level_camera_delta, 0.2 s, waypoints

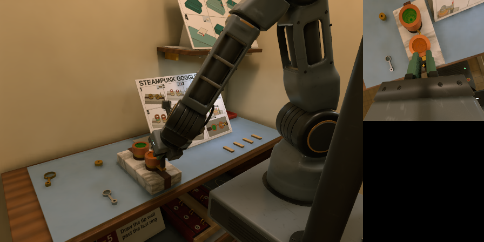R -46 320 580, -32 75 58, 87 0 49, 14. Base. Camera 1291, 1 36 93, 100 -3 0

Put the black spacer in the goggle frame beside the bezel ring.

R500506500500500500494 B500500500
